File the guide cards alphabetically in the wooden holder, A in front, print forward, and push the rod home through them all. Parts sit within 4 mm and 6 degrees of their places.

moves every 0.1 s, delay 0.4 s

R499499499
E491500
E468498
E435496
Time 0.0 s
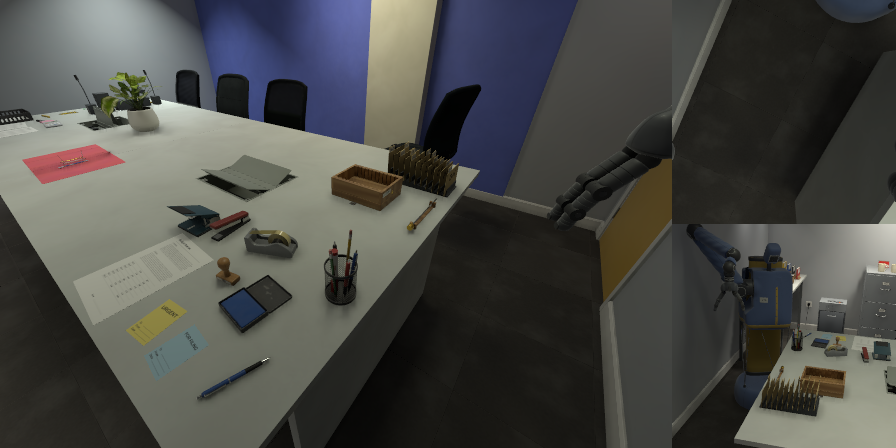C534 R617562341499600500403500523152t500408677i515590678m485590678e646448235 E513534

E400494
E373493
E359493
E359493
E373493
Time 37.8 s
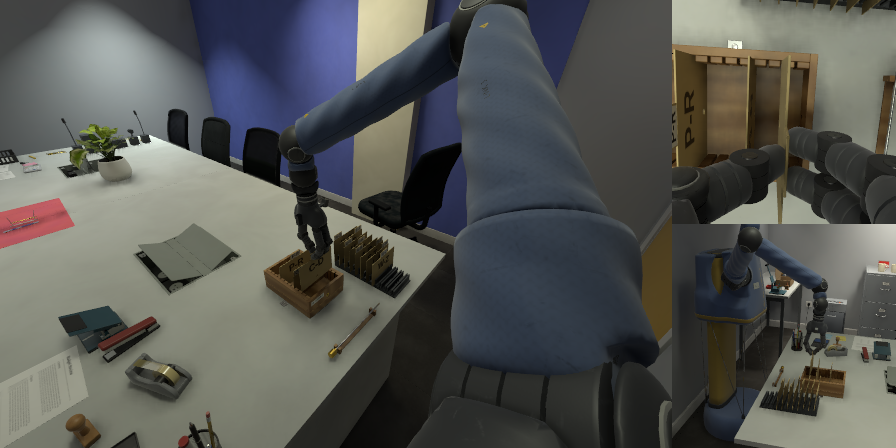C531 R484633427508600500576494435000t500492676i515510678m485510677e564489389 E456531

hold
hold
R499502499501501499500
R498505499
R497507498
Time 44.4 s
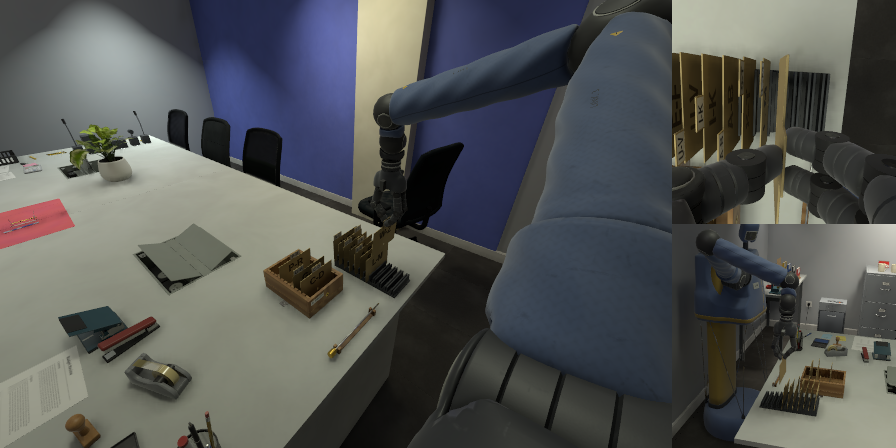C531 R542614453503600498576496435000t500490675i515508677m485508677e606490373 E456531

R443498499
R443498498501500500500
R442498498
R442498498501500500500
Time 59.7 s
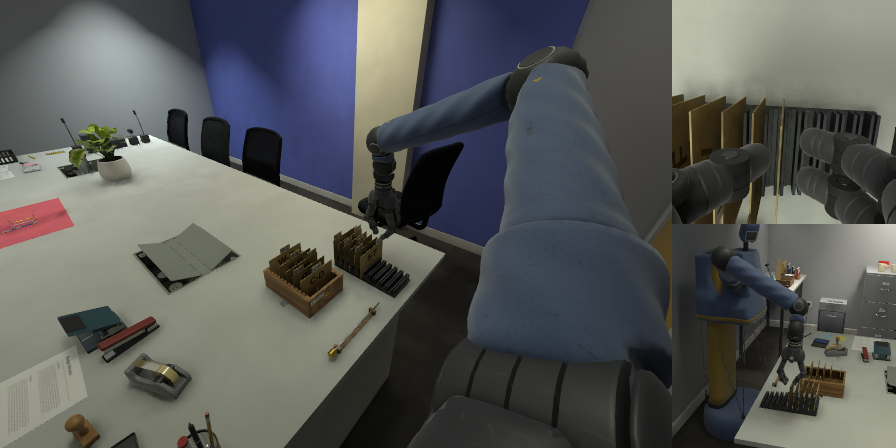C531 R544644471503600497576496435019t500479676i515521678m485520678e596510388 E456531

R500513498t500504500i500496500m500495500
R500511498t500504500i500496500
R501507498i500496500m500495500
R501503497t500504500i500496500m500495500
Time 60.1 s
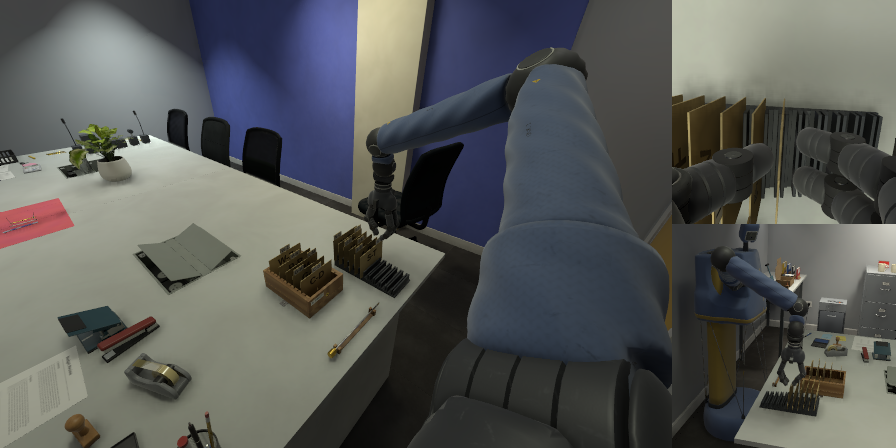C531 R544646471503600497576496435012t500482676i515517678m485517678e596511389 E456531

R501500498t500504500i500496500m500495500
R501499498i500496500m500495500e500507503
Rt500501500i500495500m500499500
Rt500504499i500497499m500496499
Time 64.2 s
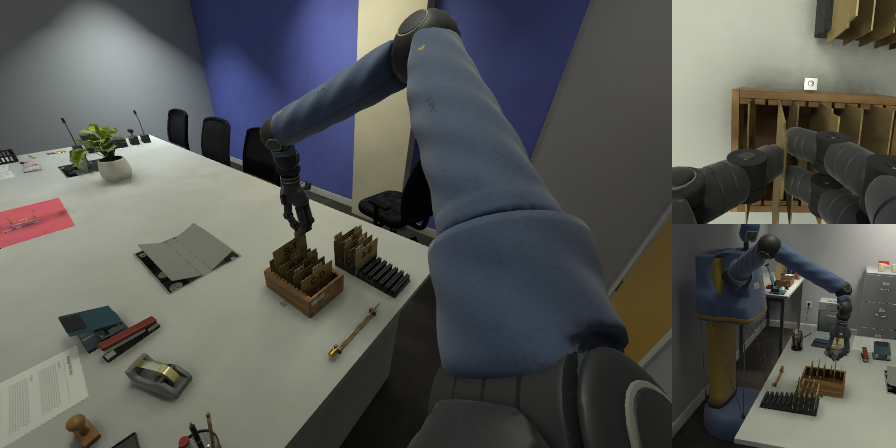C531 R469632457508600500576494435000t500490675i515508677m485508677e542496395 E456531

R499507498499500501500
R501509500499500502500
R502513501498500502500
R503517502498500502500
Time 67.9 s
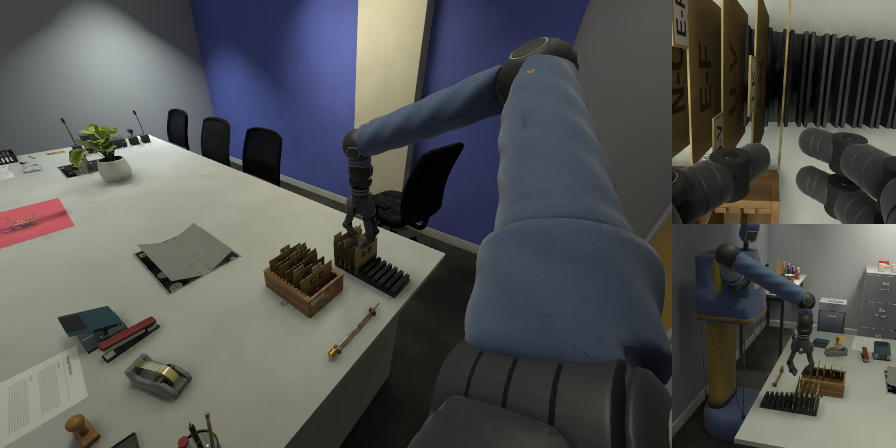C531 R523643456503600497576496436019t500478676i515520678m485520678e591506389 E456531

R501507498t500505500m500495500
R501503497t500505500i500495500m500495500
Rt500505500i500495500m500495500
Rt500505500i500495500m500495500
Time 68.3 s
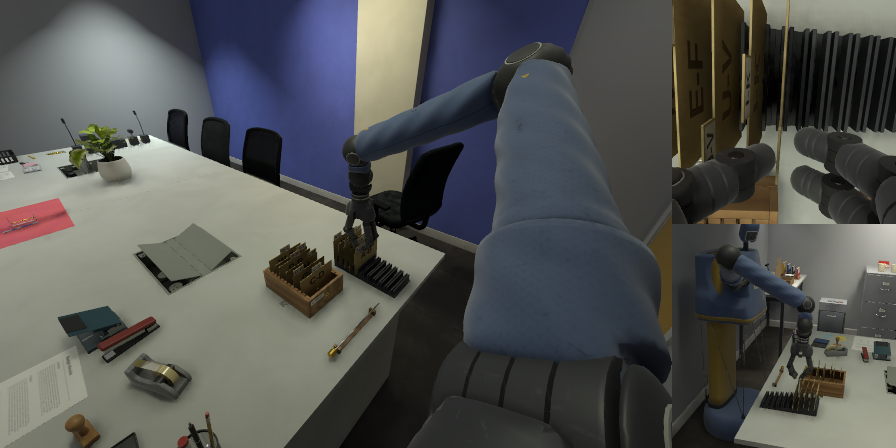C531 R523648456503600497576495436010t500483676i515516678m485516678e590508391 E456531

Rt500499500i500495500
Rt500510495i500493496m500492496
R501498498t500521488i500485492m500484491
R501496498t500530483i500480489m500478488
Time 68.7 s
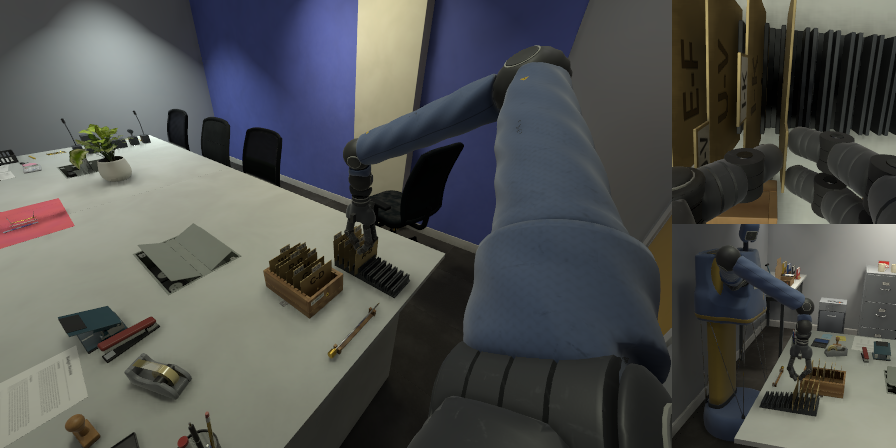C531 R523650455503600497576496436000t500488677i515511678m485511679e591509391 E456531

R500486498m500479489
R500474498i500480490
R500459498t500527485
R500450498e503484491
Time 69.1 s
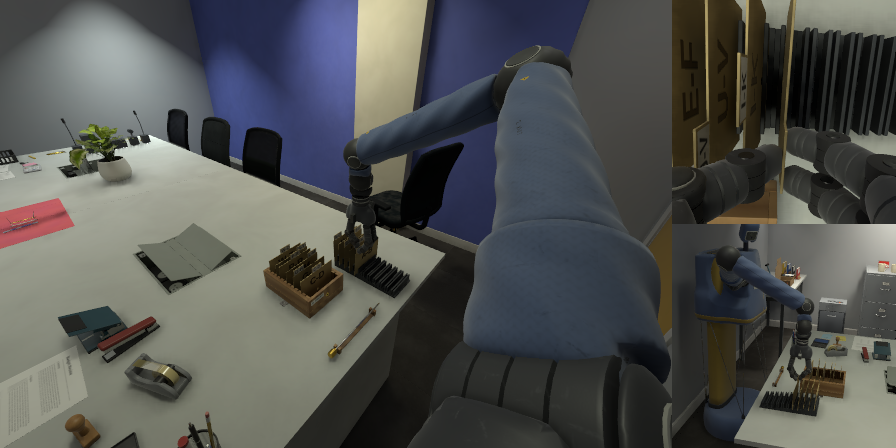C531 R523649455503600497576496436000t500490675i515509677m485508677e591509391 E456531

R500445498
R499445498500501499500
R495446494
R489451488500500498500
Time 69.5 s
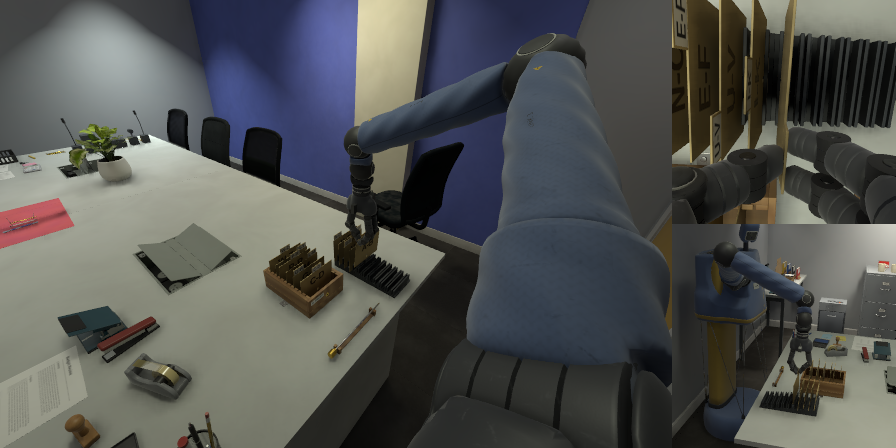C531 R523635455503600498576497436000t500491675i515509677m485508677e594503387 E456531

R478462478e483472491
R468474469500500498500e477471492
R463486464e478478496
R461494463500500499500e481488501
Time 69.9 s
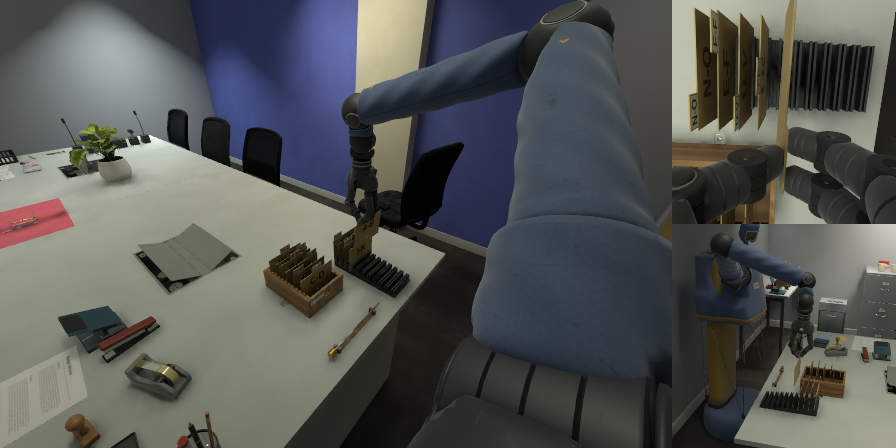C531 R521614453503600498576496435000t500491675i515509677m485508677e594493381 E456531

R461499463500500499500e482494504
R461500463
R461499462500500499500
R461500462e480501508
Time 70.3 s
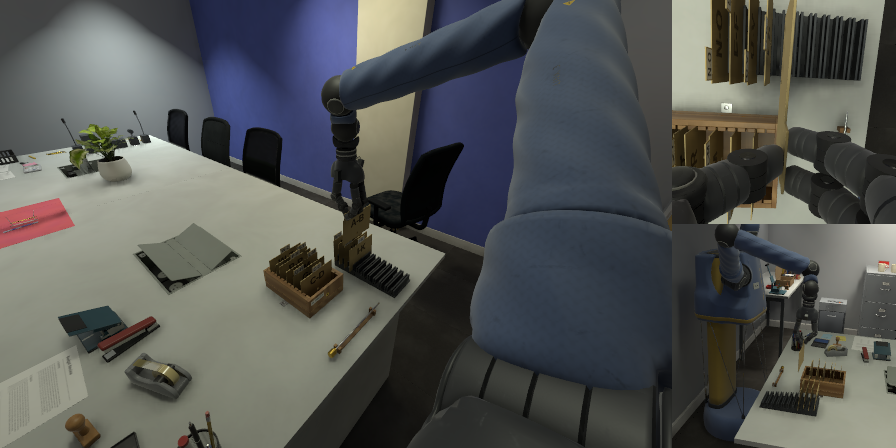C531 R507607440506600499576495435000t500491675i515509677m485508677e586482379 E456531

R461505463501500500500e480506511
R465514466e478509513
R474528475
R484541485
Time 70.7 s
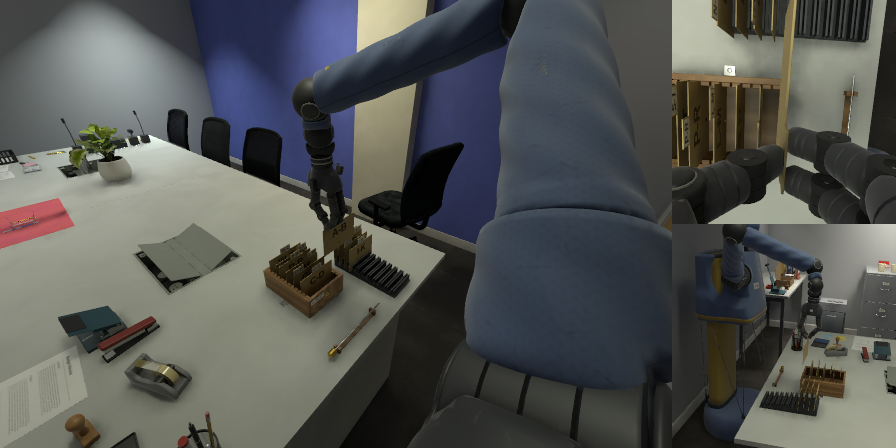C531 R493607427508600500576494435000t500491675i515509677m485508677e579479379 E456531

R493546492
R499543497
R501532499
R501520499
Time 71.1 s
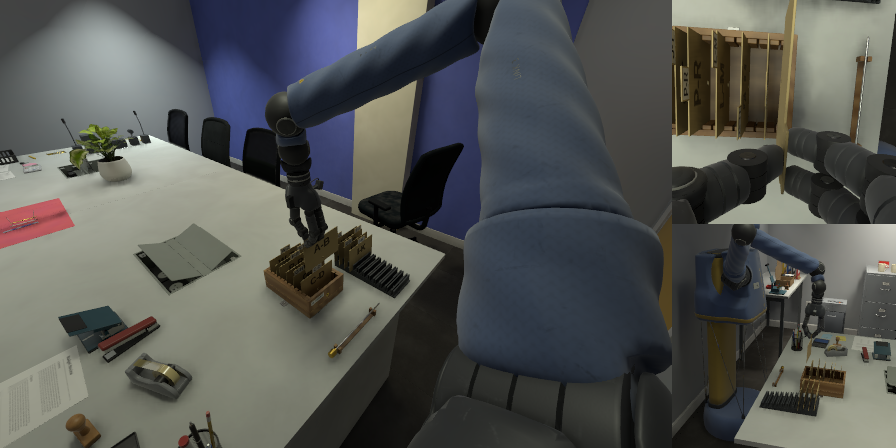C531 R481616415508600501576494435000t500491675i515509677m485508677e569481384 E456531

R499508498
R500501498500500500500
hold
hold
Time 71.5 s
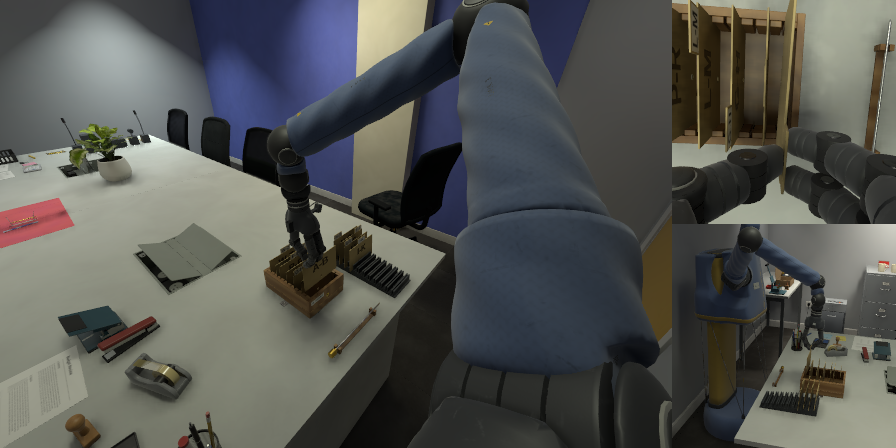C531 R480633414508600500576494435000t500491675i515509677m485508677e564489389 E456531

R500503499501499499500
R500506498501498499500
R498507497501499499500
R498506497
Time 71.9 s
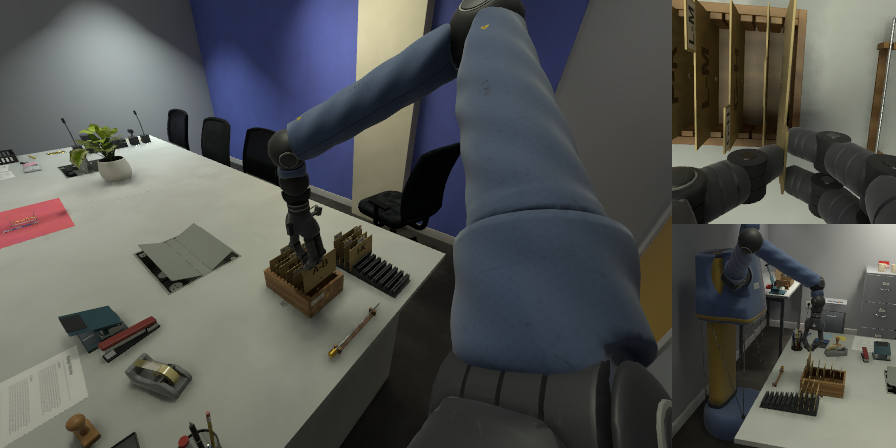C531 R480634414508600500576494435000t500491675i515509677m485508677e564490390 E456531

R500507498500500500500
R502509500499500501500e505513506
R502512502498500502500
R503514502498500503500
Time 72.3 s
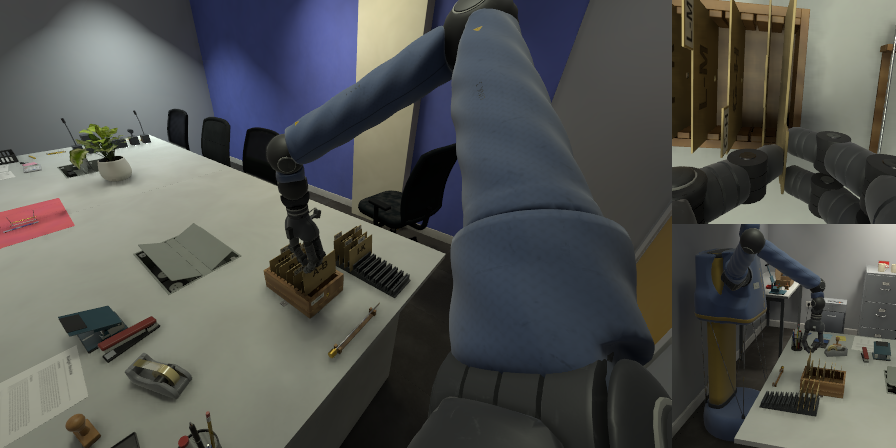C531 R479637414509600501576494436000t500491675i515509677m485508677e561490391 E456531

R502515502498500502500
R502515500
R500512499
R500508499500500501500
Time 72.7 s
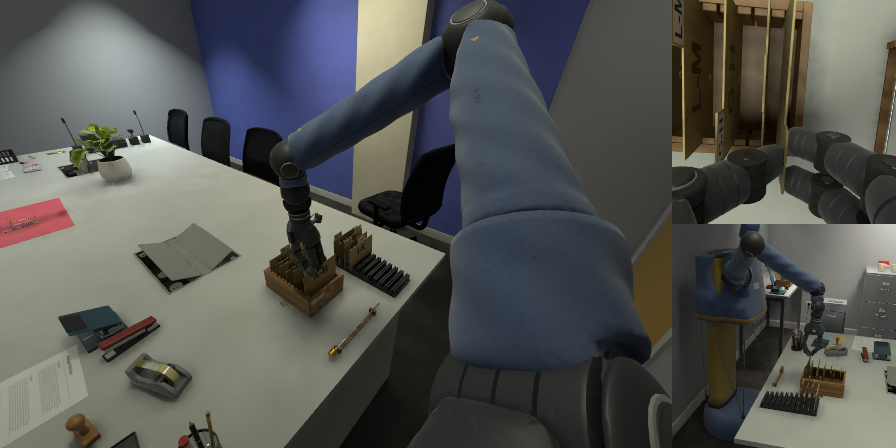C531 R480642415507600499577494436000t500491675i515509677m485508677e563495393 E456531

hold
hold
R500499498
hold
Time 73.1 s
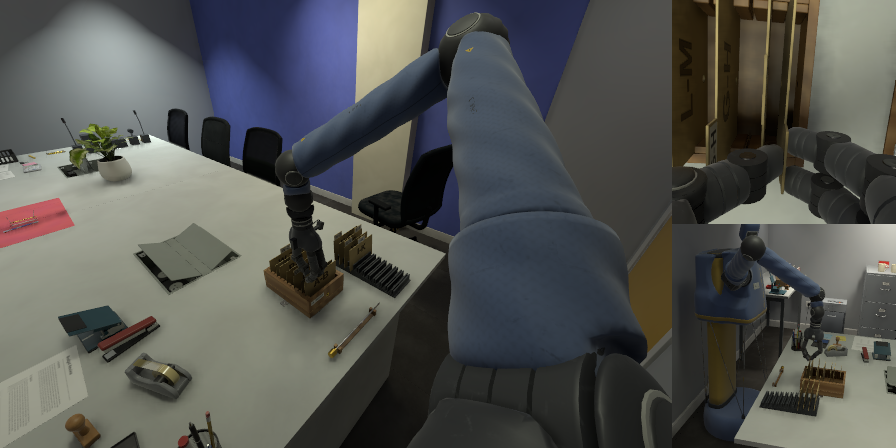C531 R480648415506600497577494436000t500491675i515509677m485508677e562498394 E456531

hold
hold
R500498499t500514493i500489495m500489495
R500497499t500499500i500499500m500499500
R500494498t500499500i500501500m500501500
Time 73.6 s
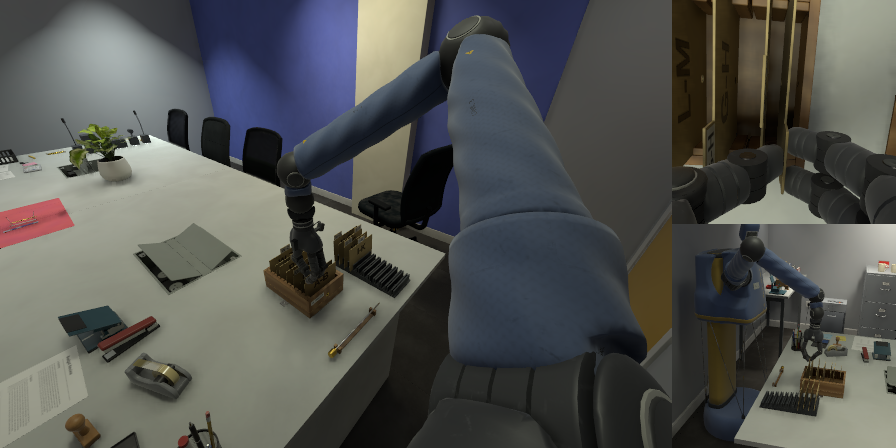C531 R480648415505600497577494436000t500491675i515509677m485508677e563498395 E456531

R500489498t500498500i500503500m500503500
R500479499t500497500i500504500m500504500
R503472503t500492500i500508500m500509500
R514472516t500491500i500508500m500509500
R527479530e525501495
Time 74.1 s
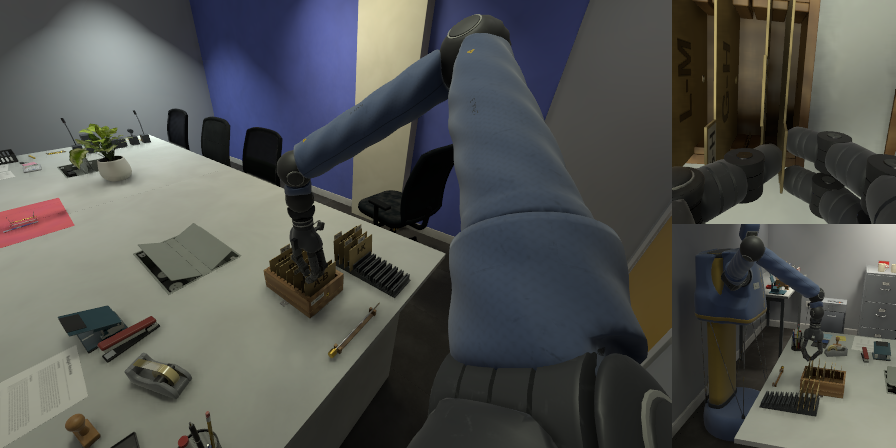C531 R481646415505600497577494436000t500488676i515511678m485510678e563497394 E456531

R535488539
R537496541500500500500
R536498542501500500500
R536498541501501500500i500501500
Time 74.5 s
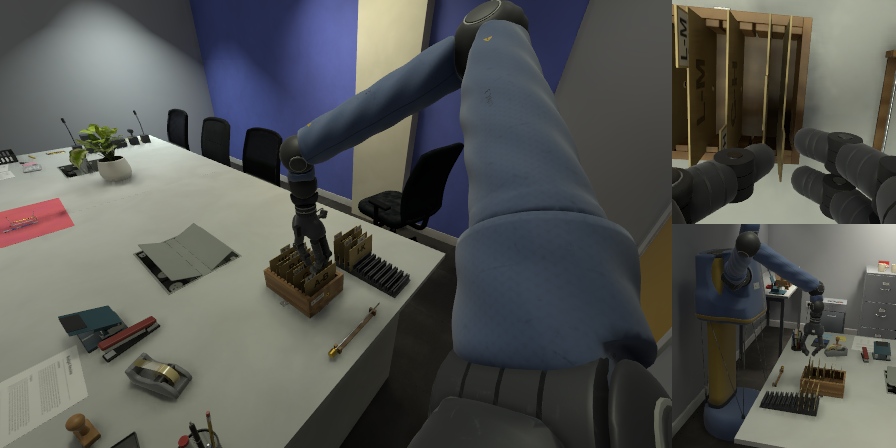C531 R486637422505600497577494436017t500479676i515519678m485519678e571494391 E456531

R536497541
R536497541501500500500e511511502
R536498541501500500500
R536500541
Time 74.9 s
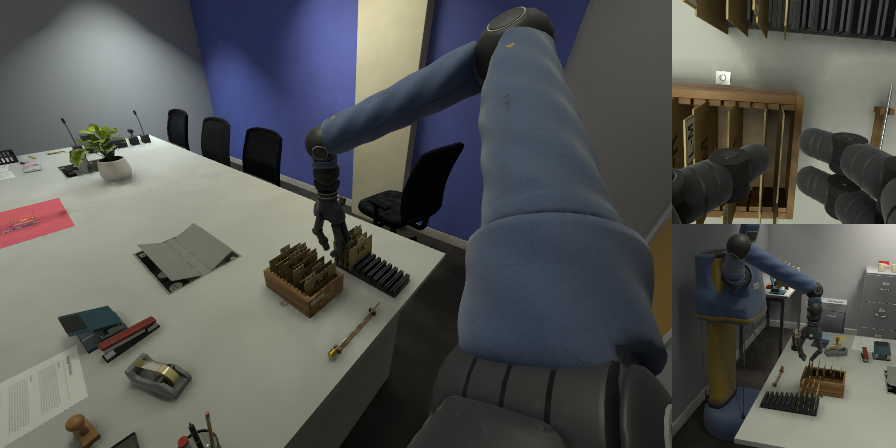C531 R499636437504600497577495436019t500478676i515520678m485520678e577496390 E456531

R535502541501500500500
R533506538501500500500
R524511527
R513514514
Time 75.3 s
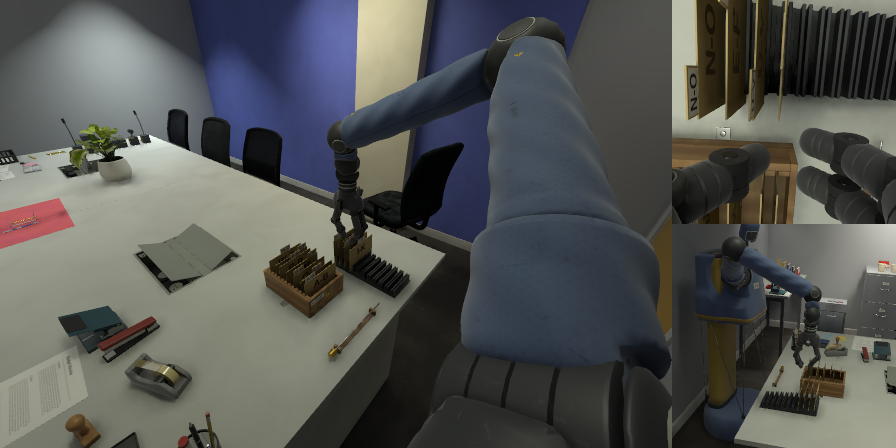C531 R516636457503600496576495436019t500478676i515520678m485520678e583500390 E456531

R504510504
hold
hold
hold
